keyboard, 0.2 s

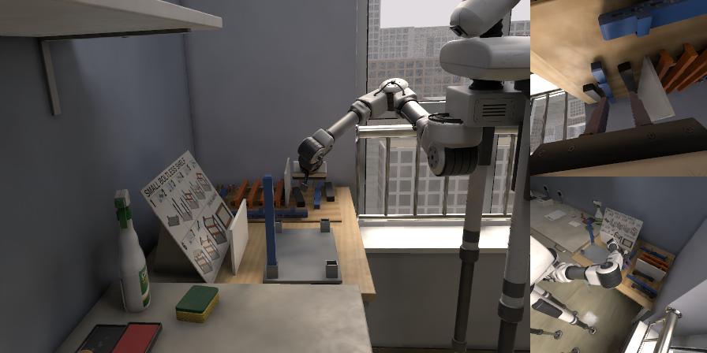R 127 472 1467, 1 71 70, -100 -5 6, 35. Base. Camera 579, -1 28 96, 100 5 0

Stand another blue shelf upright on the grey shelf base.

> d24 f12 w33 e3 l2
